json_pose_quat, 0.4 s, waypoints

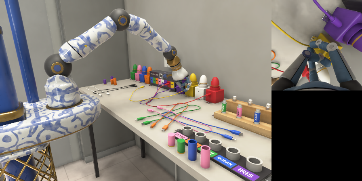R 730 -73 49, 46 -1 -89, 89 -1 46, 27, tips 0 28 103, 7 -17 136, -8 -16 137. Base. Camera -70 -895 360, 47 84 -26, 86 -50 -7
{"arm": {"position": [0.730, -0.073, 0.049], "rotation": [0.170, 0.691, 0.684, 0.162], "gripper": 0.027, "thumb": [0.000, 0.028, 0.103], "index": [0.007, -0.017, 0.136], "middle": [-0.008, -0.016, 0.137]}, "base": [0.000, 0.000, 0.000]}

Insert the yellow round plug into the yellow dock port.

{"arm": {"position": [0.751, -0.072, 0.048], "rotation": [0.176, 0.689, 0.683, 0.168], "gripper": 0.015, "thumb": [0.000, 0.027, 0.102], "index": [-0.004, -0.001, 0.137], "middle": [0.005, -0.002, 0.137]}, "base": [0.000, -0.001, 0.000]}
